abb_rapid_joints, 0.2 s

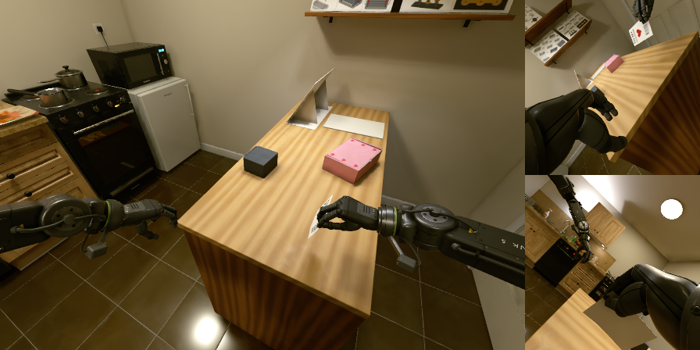R joints 43 80 -61 122 -20 23 90, 439 -168 1034, 29 59 -76, 33 68 66, 0, tips 12 38 103, 19 44 105, 5 45 104, -8 36 47, -18 35 43. L joints 122 69 -141 117 -71 19 157, 480 220 995, 13 -16 -98, -62 76 -21, 35, tips 13 -16 105, 20 -63 105, 5 -64 105, -8 -34 56, -18 -33 50. Torso joints 755. Base. Head -4 39. Camera 137 -5 1437, 77 -5 -63, -7 -100 0
T_ROB_R: MoveAbsJ [42.9,80.2,-61.0,121.5,-20.5,22.5,90.0], vmax, fine, tool0;
T_ROB_R: g_MoveTo 0.0;
T_ROB_R: Set_thumb [12.2,38.1,102.7];
T_ROB_R: Set_index [19.2,44.4,104.8];
T_ROB_R: Set_middle [5.5,45.0,104.0];
T_ROB_R: Set_ring [-8.2,35.8,47.2];
T_ROB_R: Set_little [-18.2,34.8,43.2];
T_ROB_L: MoveAbsJ [121.6,69.3,-140.6,117.0,-70.9,18.9,157.2], vmax, fine, tool0;
T_ROB_L: g_MoveTo 35.3;
T_ROB_L: Set_thumb [12.5,-15.7,104.6];
T_ROB_L: Set_index [19.8,-63.4,105.4];
T_ROB_L: Set_middle [5.4,-63.6,104.8];
T_ROB_L: Set_ring [-8.2,-34.0,55.6];
T_ROB_L: Set_little [-17.8,-32.5,50.1];
Set_torso [755.3];
Set_base [0.0,0.0,0.0];
Set_head [-3.8,39.0];

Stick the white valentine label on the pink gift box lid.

T_ROB_R: MoveAbsJ [43.0,80.1,-61.1,121.5,-20.7,22.4,90.2], vmax, fine, tool0;
T_ROB_R: g_MoveTo 0.5;
T_ROB_R: Set_thumb [14.4,64.1,87.7];
T_ROB_R: Set_index [15.3,24.5,93.6];
T_ROB_R: Set_middle [3.2,27.3,91.3];
T_ROB_R: Set_ring [-8.3,36.0,47.2];
T_ROB_R: Set_little [-17.8,34.4,43.4];
T_ROB_L: MoveAbsJ [121.5,69.3,-140.4,116.9,-70.7,19.0,156.9], vmax, fine, tool0;
T_ROB_L: g_MoveTo 35.4;
T_ROB_L: Set_thumb [12.9,-15.8,104.5];
T_ROB_L: Set_index [19.8,-63.5,105.3];
T_ROB_L: Set_middle [5.4,-63.7,104.8];
T_ROB_L: Set_ring [-8.0,-34.0,56.0];
T_ROB_L: Set_little [-17.2,-32.6,50.5];
Set_base [-23.3,-57.0,2.2];
